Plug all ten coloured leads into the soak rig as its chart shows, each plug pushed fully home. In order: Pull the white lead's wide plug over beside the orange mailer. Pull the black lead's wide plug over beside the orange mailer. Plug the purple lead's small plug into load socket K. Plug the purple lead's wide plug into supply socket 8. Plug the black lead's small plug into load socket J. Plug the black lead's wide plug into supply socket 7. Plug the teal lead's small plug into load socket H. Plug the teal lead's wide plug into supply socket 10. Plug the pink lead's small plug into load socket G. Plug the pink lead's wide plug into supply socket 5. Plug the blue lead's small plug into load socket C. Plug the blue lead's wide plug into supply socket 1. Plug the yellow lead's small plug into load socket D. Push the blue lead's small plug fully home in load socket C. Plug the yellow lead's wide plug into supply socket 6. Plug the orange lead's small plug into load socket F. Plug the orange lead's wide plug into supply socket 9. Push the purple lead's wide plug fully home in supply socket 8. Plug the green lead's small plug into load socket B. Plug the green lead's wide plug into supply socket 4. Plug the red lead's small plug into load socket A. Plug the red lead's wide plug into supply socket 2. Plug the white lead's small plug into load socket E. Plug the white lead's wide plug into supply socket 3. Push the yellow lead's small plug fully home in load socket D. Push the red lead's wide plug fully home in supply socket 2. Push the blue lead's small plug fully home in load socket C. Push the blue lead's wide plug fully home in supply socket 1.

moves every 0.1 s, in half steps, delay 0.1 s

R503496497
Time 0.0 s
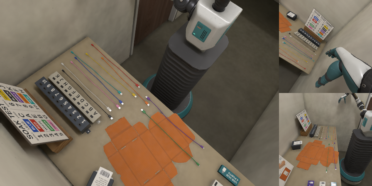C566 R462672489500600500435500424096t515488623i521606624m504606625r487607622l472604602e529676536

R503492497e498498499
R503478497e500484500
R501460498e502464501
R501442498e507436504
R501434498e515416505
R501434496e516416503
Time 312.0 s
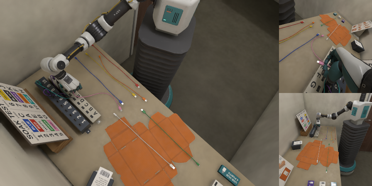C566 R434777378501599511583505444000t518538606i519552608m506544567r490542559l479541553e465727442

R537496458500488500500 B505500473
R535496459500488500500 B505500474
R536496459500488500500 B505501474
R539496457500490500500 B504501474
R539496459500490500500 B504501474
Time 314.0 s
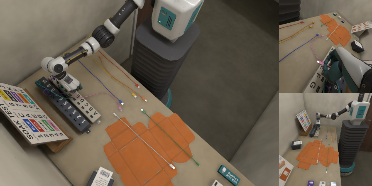C566 R435777378501599511583505445000t518538606i519552608m506544567r490542559l479541553e475722430

R520498477500494500500 B503500486
R522496478499494502500 B502500487
R519496481499494502500 B502500488
R518494482 B502501489
R515496486500496500500 B502501490
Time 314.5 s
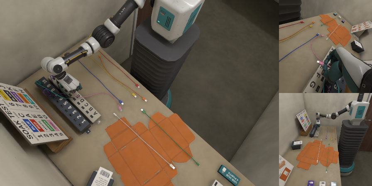C566 R434777378501599511583505445000t518538606i519552608m506544567r490542559l479541553e475721429

R514498487 B501500491
R514498487500496500500 B501500493
R511496491 B501500494
R510494492500498500500 B501500496
B501500497
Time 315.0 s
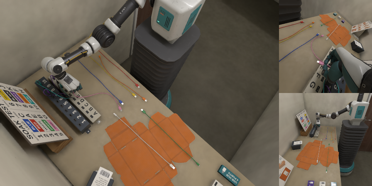C566 R434777378501599510583505445000t518538606i519552608m506544567r490542559l479541553e475719428

R507496498500498500500
hold
hold
hold
R491512502487502509500
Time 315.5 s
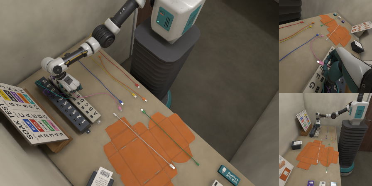C566 R435777377501599511583505445000t518538606i519552608m506544567r490542559l479541553e475719428

R477528502477504517500
R470538505469504523500i501496498
R468532504469504525500i501497498
R471526507469502525500
R471520509468502527500
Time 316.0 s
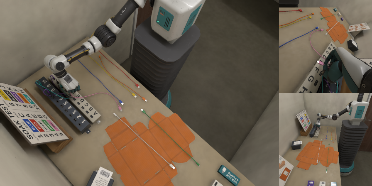C566 R429783377489599494581506442000t518538606i519552608m506544567r490542559l479541553e477727435

R475514510468502527500
R476510512470502528500t500504498
R480502513472500528500t500503498
R482498514472498530500
R488492514472498530500
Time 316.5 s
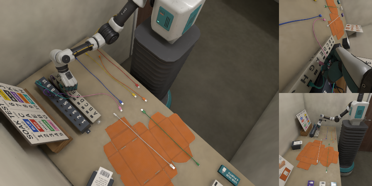C566 R421787379468590472579509439000t518538606i520552608m506544567r490542559l479541553e481737449

R490486514472498530500
R497480512472496528500
R497476512474496530500
R500474508474496530500
R497478503474496528500
